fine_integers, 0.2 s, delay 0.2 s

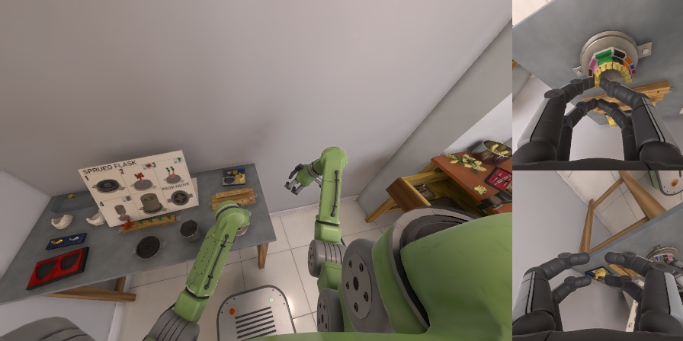R 510 -276 143, 32 32 -89, -76 65 -4, 19, tips 19 -17 130, 18 17 131, -18 17 131, -18 -17 131. L 439 -30 63, 38 -17 -91, 41 91 0, 3, tips 18 8 147, 18 -10 146, -18 -6 145, -18 6 145. Base. Camera 107 -19 779, 62 -15 -77, -23 -97 0
50968,-27630,14274,-11376,24369,2226,1879,1892,-1738,13025,1842,1741,13066,-1842,1719,13055,-1842,-1725,13064,43885,-3018,6338,5670,26612,-1176,286,1838,840,14662,1842,-1045,14619,-1842,-580,14542,-1842,580,14542,0,0,0

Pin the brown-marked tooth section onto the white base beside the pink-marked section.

50983,-27638,14263,-11377,24370,2225,1867,1891,-1785,13030,1842,1751,13077,-1842,1705,13070,-1842,-1686,13060,43888,-3061,5032,5667,26613,-1173,0,1839,56,14339,1842,45,14135,-1842,314,14149,-1842,-314,14150,-5,-3,-1
